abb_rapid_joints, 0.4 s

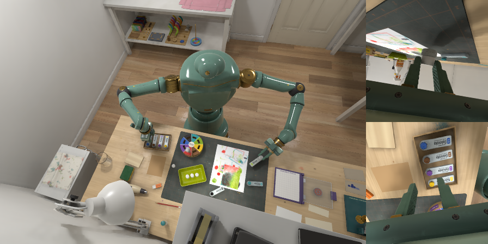R joints 135 81 -108 117 -122 121 -87, 436 -400 931, 0 0 -100, -99 14 0, 38. L joints 86 77 -91 99 -48 38 -87, 566 310 824, 46 -71 -53, 85 52 4, 23. Torso joints 189. Base. Camera 921 -103 2060, -46 -7 -89, 2 100 -9
T_ROB_R: MoveAbsJ [135.2,80.6,-108.0,116.7,-122.1,121.1,-87.3], vmax, fine, tool0;
T_ROB_R: g_MoveTo 38.2;
T_ROB_L: MoveAbsJ [86.1,77.0,-91.0,99.2,-47.6,37.8,-87.3], vmax, fine, tool0;
T_ROB_L: g_MoveTo 23.2;
Set_torso [188.6];
Set_base [0.0,0.0,0.0];

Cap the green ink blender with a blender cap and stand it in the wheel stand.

T_ROB_R: MoveAbsJ [135.1,80.6,-108.0,116.7,-122.1,121.1,-87.2], vmax, fine, tool0;
T_ROB_L: MoveAbsJ [92.1,76.8,-86.7,106.2,-59.4,50.3,-102.7], vmax, fine, tool0;
T_ROB_L: g_MoveTo 0.0;
Set_base [-0.1,-0.1,0.0];
